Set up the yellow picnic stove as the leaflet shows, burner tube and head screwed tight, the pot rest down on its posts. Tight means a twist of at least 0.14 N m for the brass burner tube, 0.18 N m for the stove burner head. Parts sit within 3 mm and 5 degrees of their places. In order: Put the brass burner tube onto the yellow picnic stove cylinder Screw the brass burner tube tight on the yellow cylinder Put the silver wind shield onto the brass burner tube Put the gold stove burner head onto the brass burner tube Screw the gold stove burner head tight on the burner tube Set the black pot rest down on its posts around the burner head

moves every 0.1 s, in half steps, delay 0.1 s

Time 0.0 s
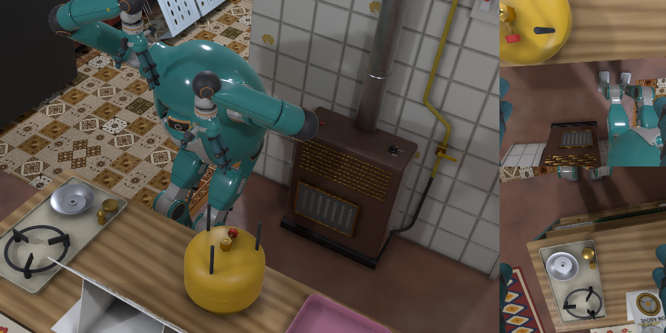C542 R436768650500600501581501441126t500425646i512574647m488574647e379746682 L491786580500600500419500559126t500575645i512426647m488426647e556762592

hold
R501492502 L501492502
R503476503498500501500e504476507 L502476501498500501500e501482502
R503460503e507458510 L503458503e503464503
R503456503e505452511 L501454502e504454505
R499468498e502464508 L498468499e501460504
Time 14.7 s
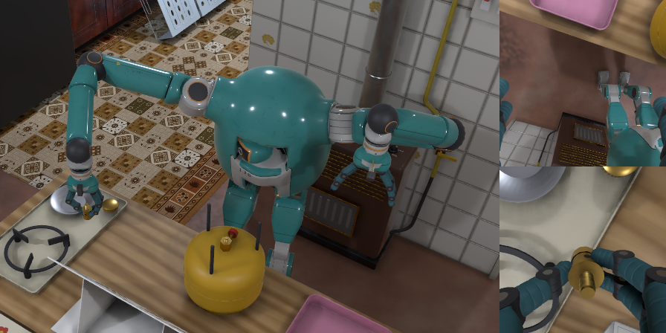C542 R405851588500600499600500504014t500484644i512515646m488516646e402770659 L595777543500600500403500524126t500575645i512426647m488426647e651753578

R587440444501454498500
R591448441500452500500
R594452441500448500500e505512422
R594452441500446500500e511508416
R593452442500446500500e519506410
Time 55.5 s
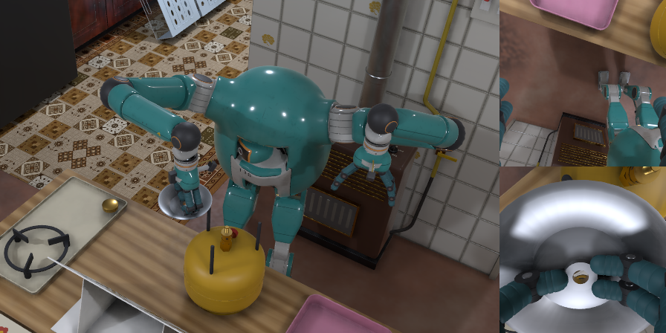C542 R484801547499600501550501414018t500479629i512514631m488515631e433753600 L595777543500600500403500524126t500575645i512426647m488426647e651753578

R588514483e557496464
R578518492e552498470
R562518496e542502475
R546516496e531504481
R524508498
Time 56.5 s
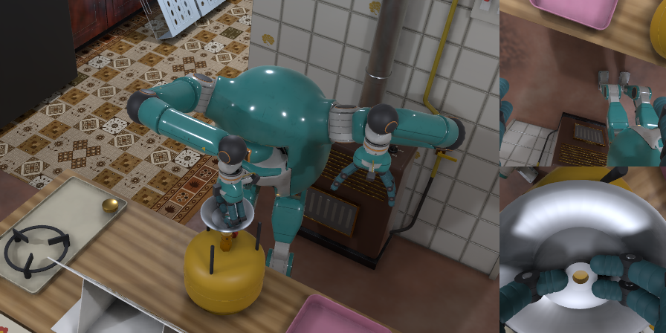C542 R510806542500600500550500413018t500479629i512514631m488515631e451753588 L595777543500600500403500524126t500575645i512426647m488426647e651753578

R501532498
R501524498497500501500
R500518500499500502500
R500512500
R500508500
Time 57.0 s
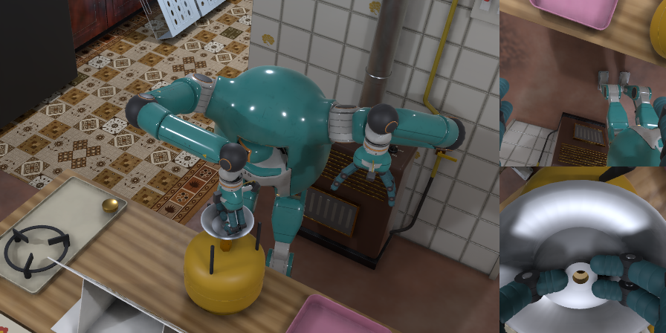C542 R510813542499600497550498414018t500479629i512514631m488515631e450756587 L595777543500600500403500524126t500575645i512426647m488426647e651753578

R500506500
R500506500
R500508500
R500510500
R500512500
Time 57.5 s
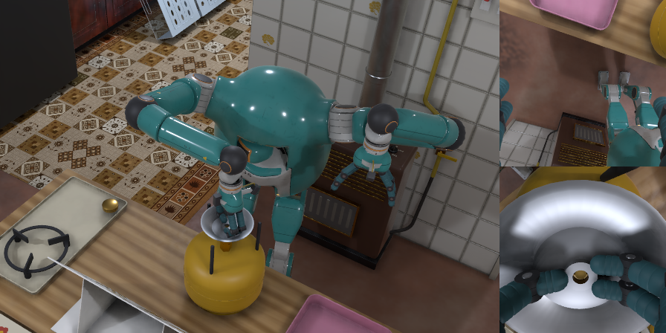C542 R510815542499600497550498414018t500479629i512514631m488515631e450757587 L595777543500600500403500524126t500575645i512426647m488426647e651753578

R500514500
R500514500
R500512500
R500510500
hold
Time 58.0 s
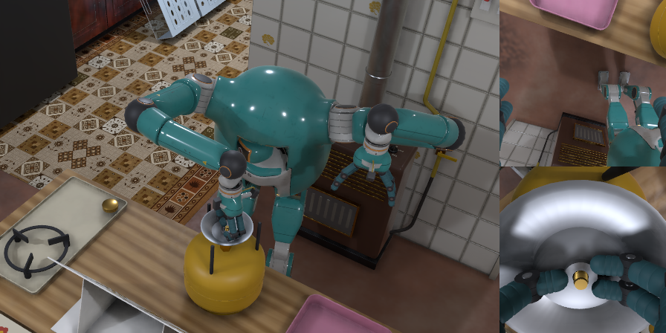C542 R510819542499600497550498414018t500479629i512514631m488515631e449759586 L595777543500600500403500524126t500575645i512426647m488426647e651753578

hold
Rt500511495i500489494m500489494
Rt500504498i500496498m500496498
Rt500499500i500501500m500501500
Rt500498500i500502500m500502500
Rt500496500i500504500m500504500
Rt500496500i500504500m500504500
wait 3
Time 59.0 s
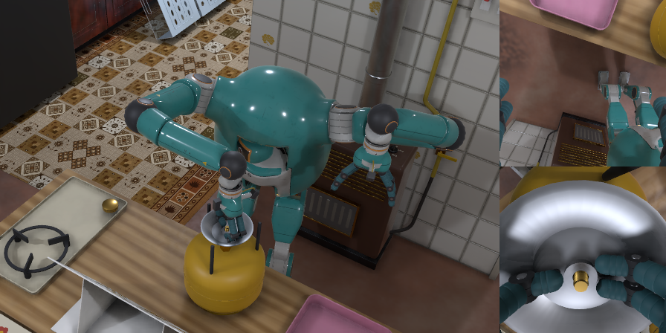C542 R510819542499600497550498414027t500475629i512519631m488519631e449759586 L595777543500600500403500524126t500575645i512426647m488426647e651753578

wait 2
R500490500
R499478502e501486505
R499466502t500502500i500502500m500502500e504476509
R497460501t500503500m500501499
R497450501503500499500t500503500
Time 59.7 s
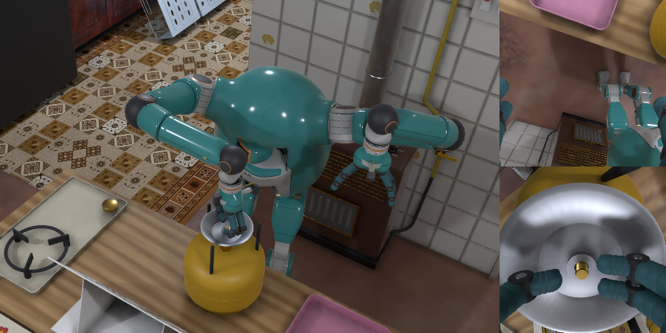C542 R510814542499600497550498414027t500475629i512520631m488520631e449756587 L595777543500600500403500524126t500575645i512426647m488426647e651754578

R499446502504500498500t500502500
R499452502
R499462502503500499500
R500478500
Rt500501500
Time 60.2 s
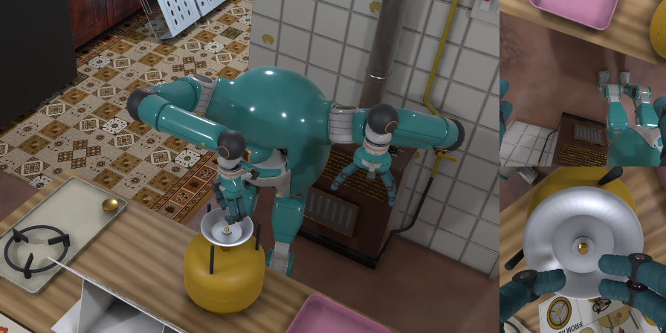C542 R509801542500600500550499413026t500478629i512521631m488520631e451752589 L595777543500600500403500524126t500575645i512426647m488426647e651754578

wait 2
Rt500498503i500502502m500502503
Rt500488511i500513510m500513511
Rt500468518i500532517m500532517
Rt500457514i500541514m500541514
Rt500461505i500536505m500536505
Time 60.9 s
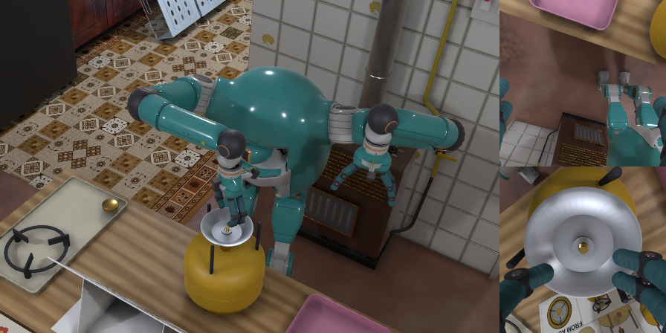C542 R509801542500600500550500413067t500458645i512542646m488542646e451751589 L595777543500600500403500524126t500575645i512426647m488426647e651754578

Ri500520500
Rt500489498i500513498m500512498
hold
Rm500504499
R487494502500498500500t500509500i500491500m500491500
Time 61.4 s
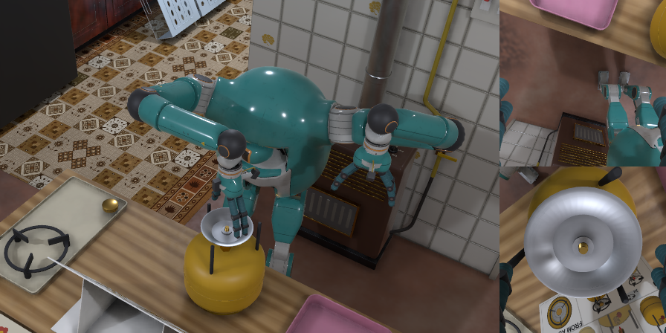C542 R509801542500600500550500413126t500425646i512574647m488573647e451751589 L595777543500600500403500524126t500575645i512426647m488426647e651754578

R464484503500492500500t500512500i500488500m500488500
R439480507500486500500t500510499i500489499m500489499
R420480512500482500500t500508499i500490499m500490499e446494534
R406488525500476500500t500507500i500489500m500489500
R397500540501468503500t500506500i500488500m500488500
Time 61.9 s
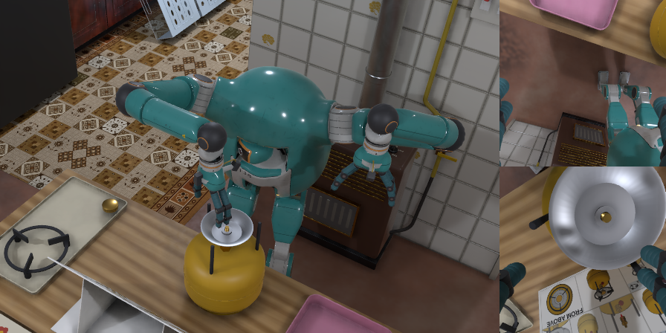C542 R495797544501600500560499420101t500439646i512558647m488558646e443751594 L595777543500600500403500524126t500575645i512426647m488426647e651754578

R398524555501464503500t500506500i500488500m500487500
R408540565500462500500t500507500i500488500m500488500e416526572
R415552573500460500500t500508499i500489500m500495500e419528583
R420558576502458501500t500508499i500495500m500495500e428528586
R420560576502456501500t500509500i500496500m500496500
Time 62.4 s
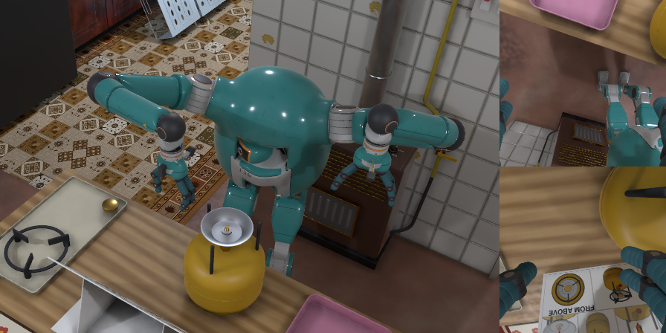C542 R470806561500600499584499445075t500450646i512541647m488543647e420757612 L595777543500600500403500524126t500575645i512426647m488426647e651753578

R420560576502454501500t500509500
R422560577502454501500t500503501i500494500m500495500
R422560577502454501500t500502500i500499500m500499500
R422560577499454502500t500506500i500496500m500495500
R421560579499456502500t500516498i500491499m500490499
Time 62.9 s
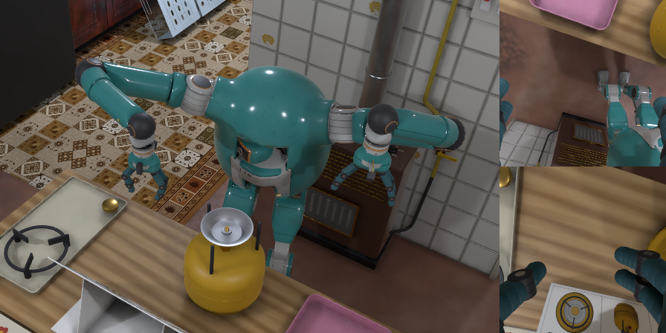C542 R448823582500600500599500485062t500458646i512537647m488538647e405765639 L595777543500600500403500524126t500575645i512426647m488426647e651753578

R421560579502456501500t500502500i500502500m500501500
R420560576502458501500i500504500
R421560575501460503500
R426558573501464503500
R434552568502470501500e520498574
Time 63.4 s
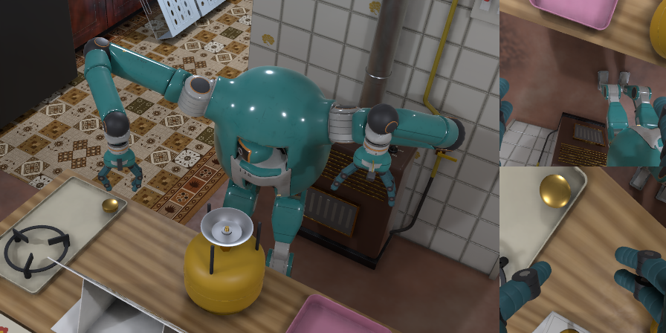C542 R427839602500600500597500523059t500462646i512537647m488537647e405765670 L595777543500600500403500524126t500575645i512426647m488426647e651753578

R442548557500476500500t500499500
R455544543500482500500
R469544531502486501500
R483532518
R494514506499496502500
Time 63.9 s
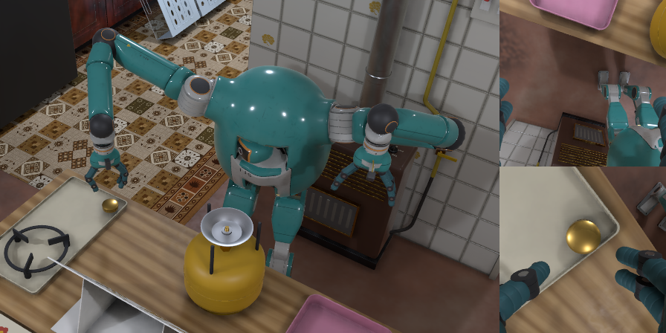C542 R415851615501600500591499541060t500461646i512538646m488538647e409764683 L595777543500600500403500524126t500575645i512426647m488426647e651753578

R497502501
hold
hold
hold
R503520499t500501500i500499500m500499500
R504544500t500504500i500497500m500497500
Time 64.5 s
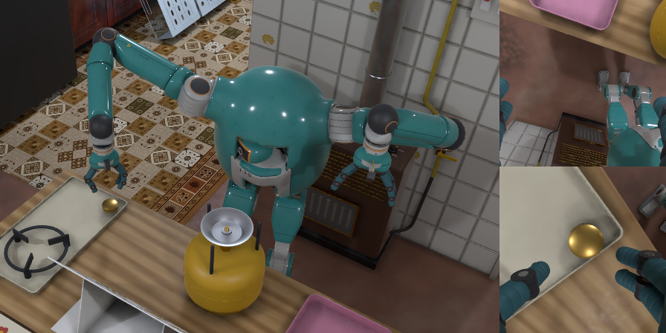C542 R415853615500600500591500542060t500461646i512538646m488538647e410764684 L595777543500600500403500524126t500575645i512426647m488426647e651753578

R502560501t500501500i500499500m500499500
R502564501
R502560501
R500550500
R500540500
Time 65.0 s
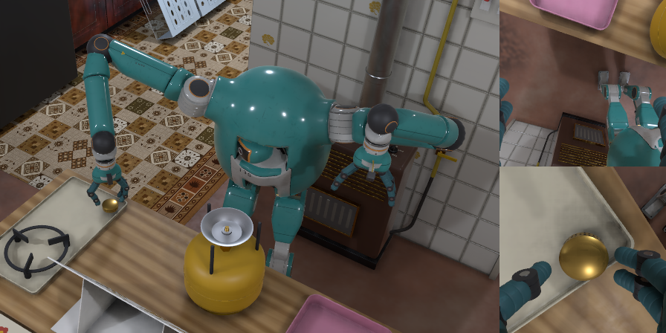C542 R415868615500600500591500542057t500462646i512537647m488537647e407766676 L595777543500600500403500524126t500575645i512426647m488426647e651753578

R502528501
R500514500
hold
hold
Rt500504500i500496500m500496500
Rt500512500i500489500m500488500
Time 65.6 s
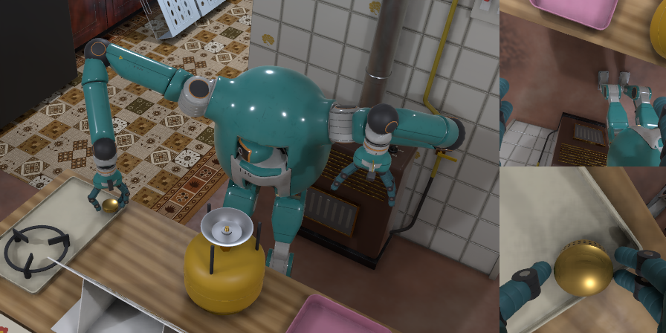C542 R415873615500600500591500541057t500462646i512537647m488537646e405767672 L595777543500600500403500524126t500575645i512426647m488426647e651753578

Rt500507499i500495500m500495500
Rt500516496i500488498m500488498
Rt500524492i500482495m500482495
Rt500526491i500480494m500480494
Rt500527491i500477494m500477494
Ri500478494
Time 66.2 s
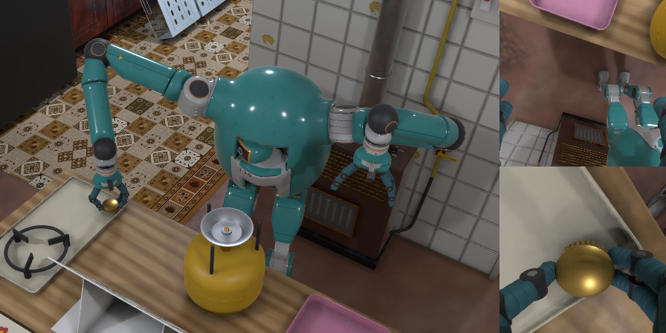C542 R415873615500600500591500541043t500470645i512530646m488530646e405767672 L595777543500600500403500524126t500575645i512426647m488426647e651753578

hold
Rm500478494
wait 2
R500496500
R500478500
R501456498
R504436498500498500500
R511422493500492500500e514494536
R523412483500486500500e510502527
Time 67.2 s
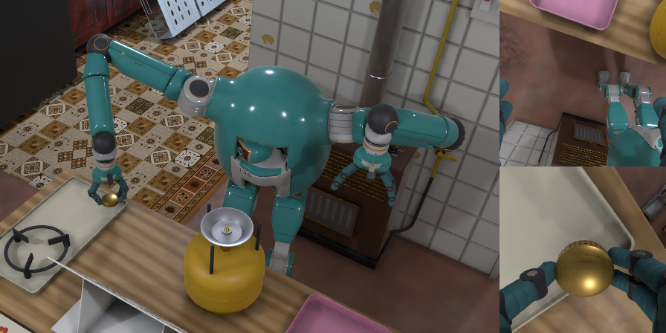C542 R416865615500600499591500542043t500470645i512530646m488530646e407765677 L595777543500600500403500524126t500575645i512426647m488426647e651753578

R538406473501480498500
R555406460501474498500
R570414450500468500500
R578422443500466500500
R581428443503464499500
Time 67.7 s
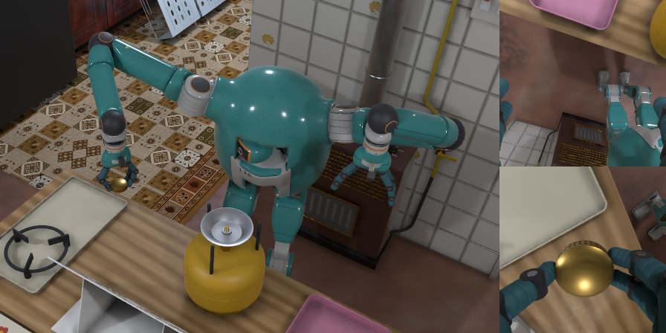C542 R427841607500600499580500560043t500470645i512530646m488530646e407765677 L595777543500600500403500524126t500575645i512426647m488426647e651753578

R583428439501462498500
R583428439500460500500
R582430441500460500500
R585430440500458500500e511484387
R585430440501458498500e524474389
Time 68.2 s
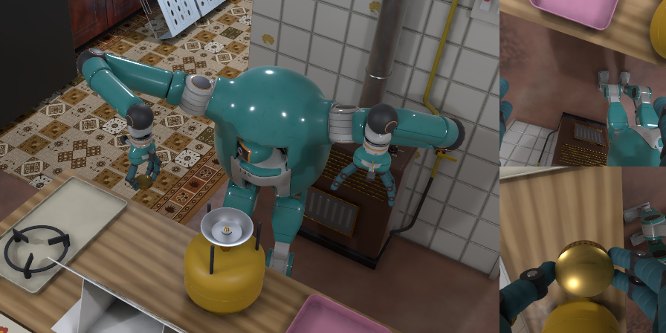C542 R449821591499600500553500585043t500470645i512530646m488530646e404764650 L595777543500600500403500524126t500575645i512426647m488426647e651753578

R582428441501458498500
R582430441500458500500
R584432442498460499500
R587438439498460499500e564472403
R592448435500460500500e575472405
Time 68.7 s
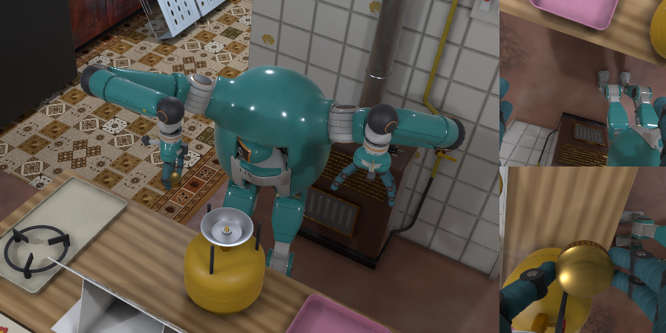C542 R472802575500600500517500599043t500470645i512530646m488530646e414758621 L595777543500600500403500524126t500575645i512426647m488426647e651753578

R596466433500462500500e581478410
R597482431498464499500
R594502432498468499500
R589514436498472499500
R577520445498478499500e574506448
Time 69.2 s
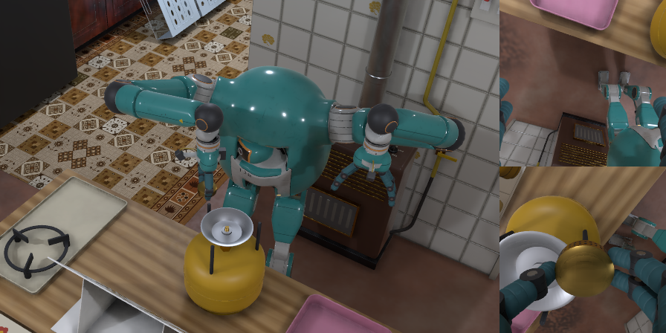C542 R497795557500600501482499598043t500470645i512530646m488530646e436754596 L595777543500600500403500524126t500575645i512426647m488426647e651753578

R564518451498482499500
R551514462498486499500
R539514472498490499500
R521506484
R506502494
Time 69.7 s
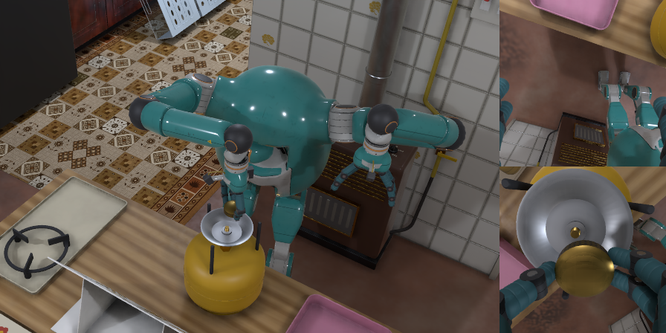C542 R514799545500600501466500594043t500470645i512530646m488530646e453756586 L595777543500600500403500524126t500575645i512426647m488426647e651753578

hold
hold
R483514493
R471528486501500503500
R472530489
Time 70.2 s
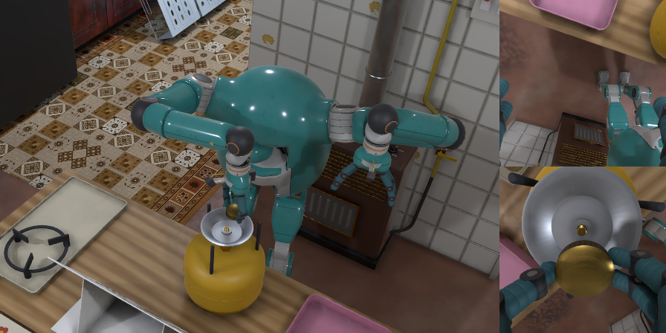C542 R514801543501600500466500594043t500470645i512530646m488530646e453757585 L595777543500600500403500524126t500575645i512426647m488426647e651753578

R483522493
R493518496
R498514499
R500510500
R500508500
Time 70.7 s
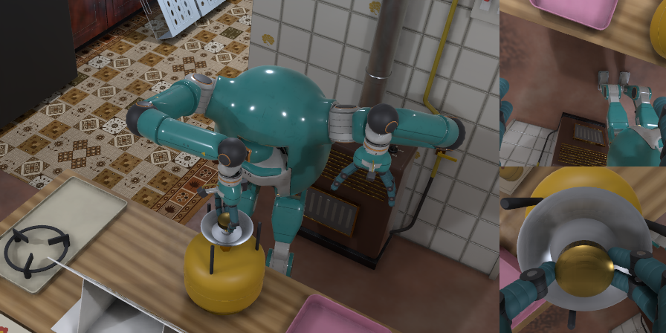C542 R509807541499600500466500594043t500470645i512530646m488530646e450761585 L595777543500600500403500524126t500575645i512426647m488426647e651753578

R500508500
R500506500
R500506500e500498500
R500504500e499496502
R498502499e500500500
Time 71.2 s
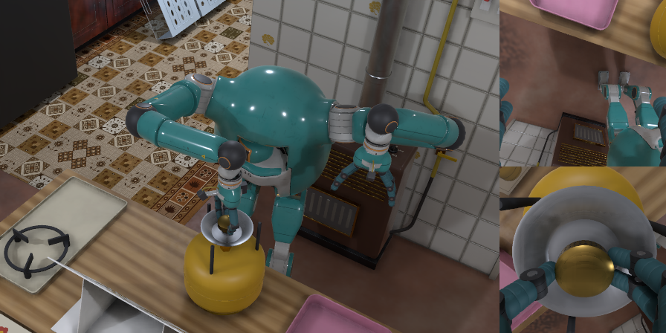C542 R509809541499600500466499594043t500470645i512530646m488530646e450762585 L595777543500600500403500524126t500575645i512426647m488426647e651753578

hold
hold
hold
R498502499500546500500
R498500499501592498500e497486505
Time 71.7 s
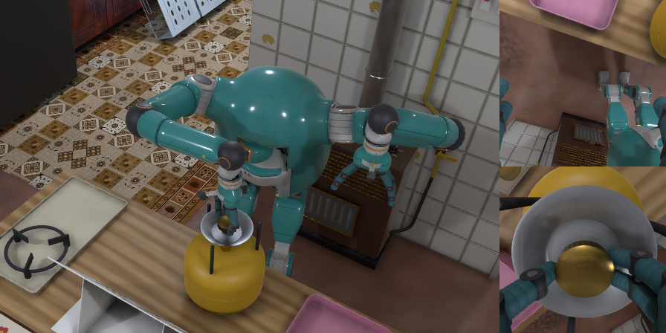C542 R509809541499600500470499595043t500470645i512530646m488531646e450761585 L595777543500600500403500524126t500575645i512426647m488426647e651753578

R500500500501610498500
R500500500500614500500e500482509
R500500500500614500500
R500500500500612500500e499480511
R500500500498612499500
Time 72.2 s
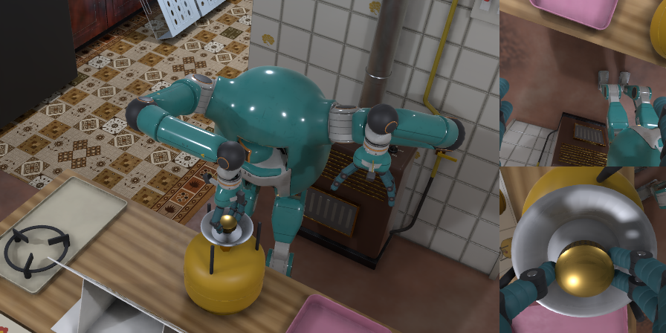C542 R509809542500600501566499576043t500470645i512530646m488531646e450758586 L595777543500600500403500524126t500575645i512426647m488426647e651753578

R500498500498612499500e501478510
R500498500501612498500
R500498500501612498500e506474510
R500498500500612500500
R503498499500614500500
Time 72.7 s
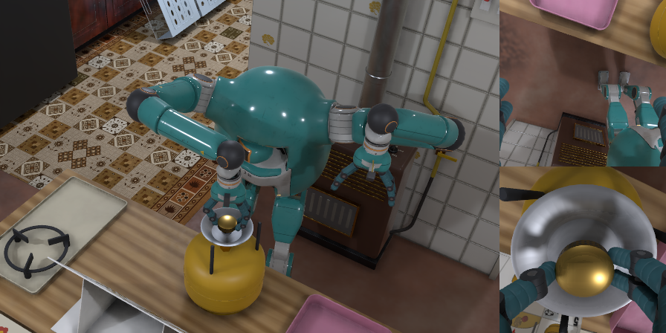C542 R509809542500600500598500482043t500470645i512530646m488531646e450752589 L595777543500600500403500524126t500575645i512426647m488426647e651753578

R503498499498614499500e508476509
R503498499498612499500
R501498498499612497500e510474510
R501498498499612497500
R501498498498612499500e515474511
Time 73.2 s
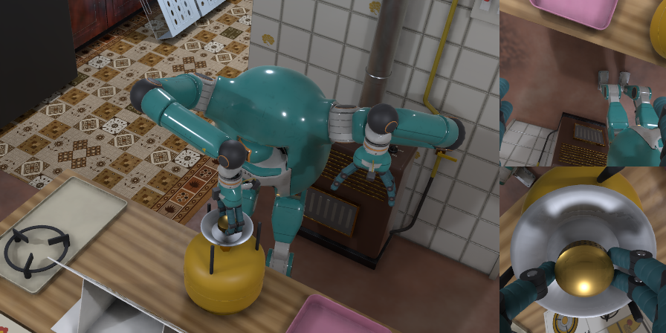C542 R509810542500600500534500406043t500470645i512530646m488530646e453746591 L595777543500600500403500524126t500575645i512426647m488426647e651753578

R501498498500612500500
R501498498498612499500e516474512
R501498498498612499500
R501498498498612499500e522474510
R501498498498612499500
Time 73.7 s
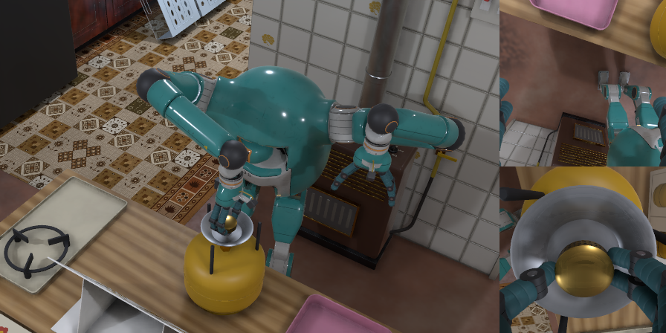C542 R510810542499600500436499424043t500470645i512530646m488530646e457740594 L595777543500600500403500524126t500575645i512426647m488426647e651753578

R501498498498612499500
R501498498500606500500
R501498498500566500500e506496501
hold
R500498500
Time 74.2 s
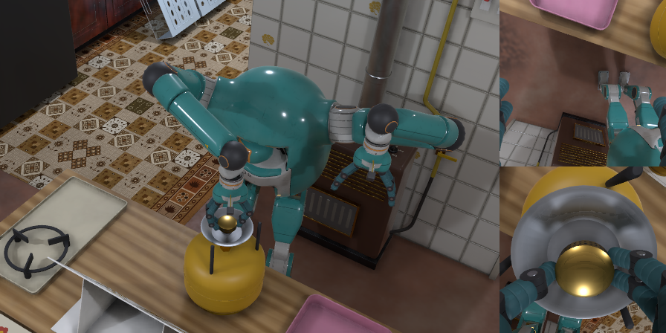C542 R510810542499600500400499495043t500470645i512530646m488531646e461735595 L595777543500600500403500524126t500575645i512426647m488426647e651753578

R500498500500500500500
hold
Rt500520494i500483495m500483495
R500500500500496500500t500507499i500494499m500494499
R500500500500492500500t500499500i500501500m500501500
R500500500500488500500t500498500i500502500m500502500
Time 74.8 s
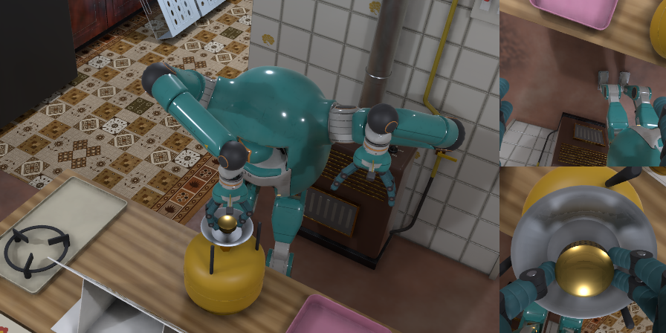C542 R510810542499600500400499493045t500469645i512531647m488531646e460736595 L595777543500600500403500524126t500575645i512426647m488426647e651753578

R500500500500476500500t500497500i500503500m500503500
R500500500500442500500i500503500m500503500
R499500502500408500500t500498500e484518491
R499502502500392500500m500501500
R499500502500390500500
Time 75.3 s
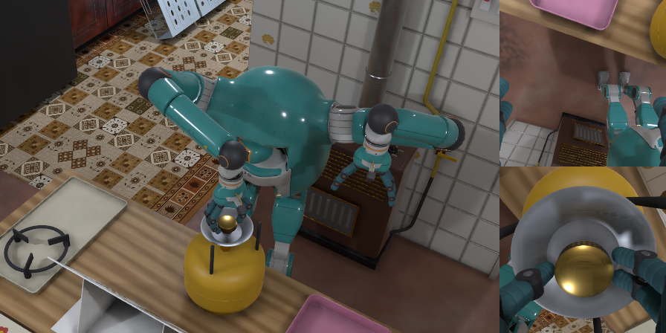C542 R510809542500600500417500444052t500465645i512534647m488535647e458739594 L595777543500600500403500524126t500575645i512426647m488426647e651753578

R499502502500390500500t500499500e485524489
R497500501499388502500
R497500501499388502500t500499500
R498500499500388500500e490522490
R500500500502388501500
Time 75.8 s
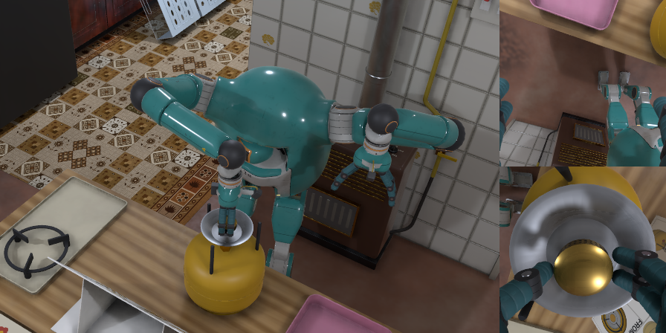C542 R509810542500600500506500400053t500464645i512535647m488535647e453746591 L595777543500600500403500524126t500575645i512426647m488426647e651754578

R500500500501390503500
R500502500499388502500e493520492
R498500499500388500500
R498500499500388500500
R499500497499390502500e497516494
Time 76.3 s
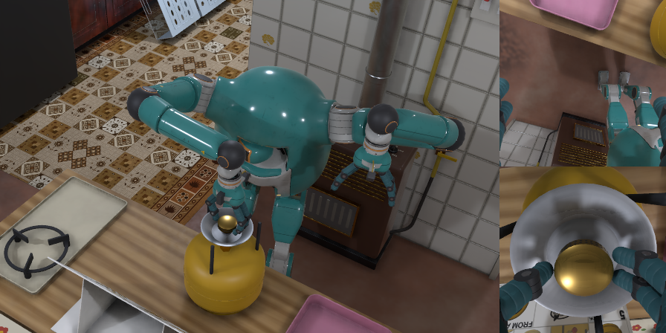C542 R509810542500600500589500454053t500464645i512535647m488535647e451751589 L595777543500600500403500524126t500575645i512426647m488426647e651753578

R501500498499388502500
R500500500501388503500
R500502500502388501500e498520492
R501500498500388500500
R501500498500388500500
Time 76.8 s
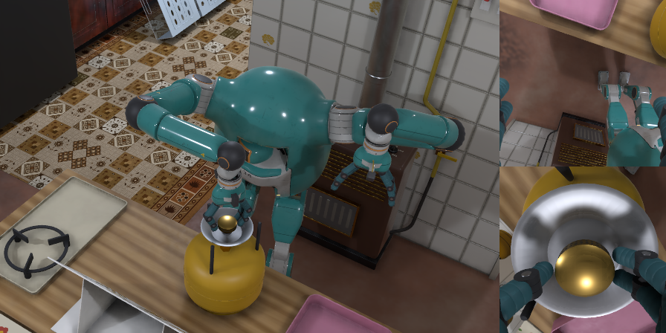C542 R509810542500600500584500554053t500464645i512535647m488535647e450757587 L595777543500600500403500524126t500575645i512426647m488426647e651754578

R500500500499390502500e499514495
R502500501499388502500
R502500501499388502500
R501502498502388501500e501516494
R501500498500396500500
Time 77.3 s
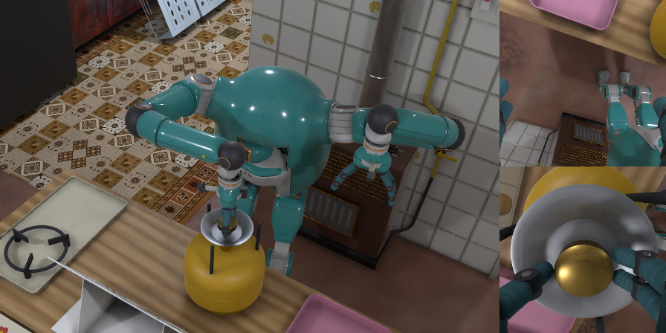C542 R509810542500600500496500600053t500464645i512535647m488535647e449762585 L595777543500600500403500524126t500575645i512426647m488426647e651753578

R500500500500434500500
hold
R500500500
R500500500500500500500
hold
Rt500504500i500496500m500496500
R500500500500502500500t500505500i500495500m500495500
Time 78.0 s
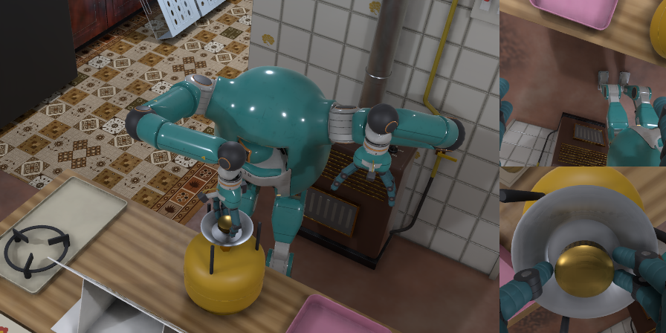C542 R509810541500600500458500591053t500464645i512535647m488535647e450764584 L595777543500600500403500524126t500575645i512426647m488426647e651753578

R500500500500506500500t500505500i500495500m500495500
R500500500500508500500t500505500i500495500m500501500
R500500500500508500500t500505499i500496499m500496499
R500500500500510500500t500515496i500489497m500487497
R500500500500518500500t500525492i500481495m500479495
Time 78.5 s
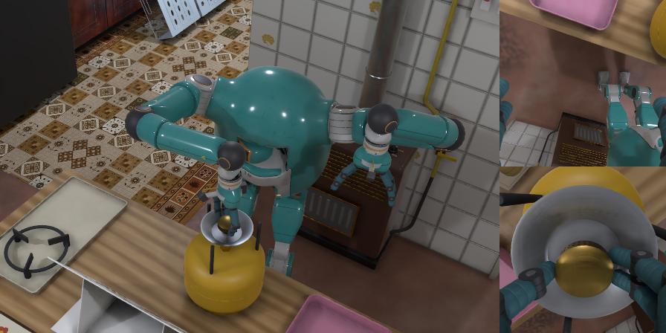C542 R509810542500600500462500593046t500468646i512531647m488533647e449764584 L595777543500600500403500524126t500575645i512426647m488426647e651753578

R500500500500554500500t500526490i500479494m500478494e500488504
R500500500500592500500t500527490i500478494m500478494
R500498500500608500500e501480505
R500498500498612499500
R500498500498612499500e501482507
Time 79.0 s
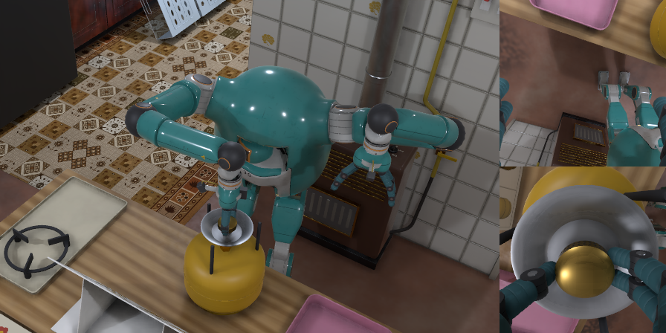C542 R509810542499600500521500598043t500470645i512530646m488531646e450761585 L595777543500600500403500524126t500575645i512426647m488426647e651753578

R500498500498612499500
R500498500500612500500e502480508
R500498500501612498500
R501498498500612500500e504478509
R501498498498612499500
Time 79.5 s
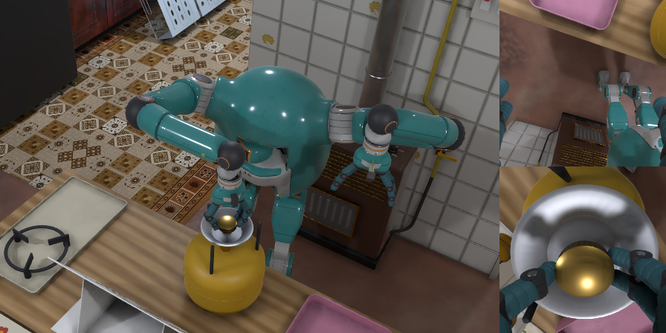C542 R509810542500600500595500532043t500470645i512530646m488531646e450756587 L595777543500600500403500524126t500575645i512426647m488426647e651753578

R501498498498614499500
R501498498500614500500e507478508
R501498498500612500500
R501498498498612499500e506476510
R499498497498612499500
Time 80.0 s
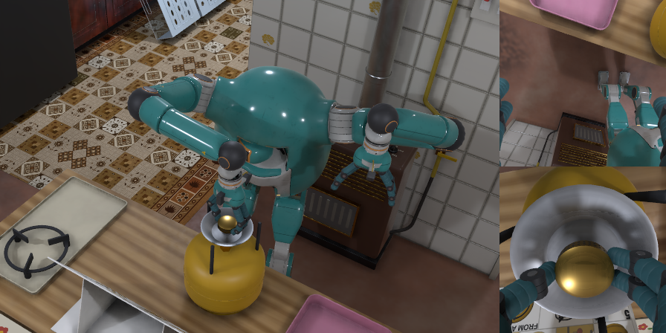C542 R509810542499600500575501434043t500470645i512530646m488530646e451751589 L595777543500600500403500524126t500575645i512426647m488426647e651753578

R499498497499610497500e508476509
R499498497499612497500
R501498498500614500500e512474511
R501498498500612500500
R501498498500612500500e514474512
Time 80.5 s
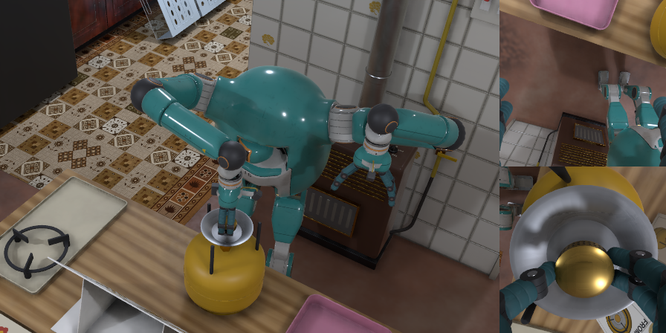C542 R510810542500600500481500402043t500470645i512530646m488530646e454745591 L595777543500600500403500524126t500575645i512426647m488426647e651753578

R498498499498612499500
R500498500498612499500e515474513
R500498500500612500500
R500498500500604500500e521474512
R500498500500566500500
